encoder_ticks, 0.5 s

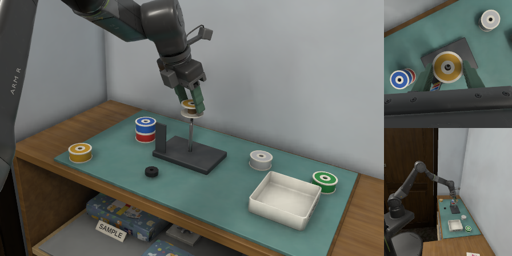R joints 41 45 69 -17 47 -137, 482 -516 939, 10 -37 -92, -97 -26 0, 52. Torso joints 407. Base. Camera -321 -124 1311, 80 -40 -44, -42 -91 5
2517,2564,2838,1854,2586,495,52,407,0,0,2048

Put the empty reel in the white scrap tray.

2560,2548,2863,1857,2576,481,50,407,0,0,2048
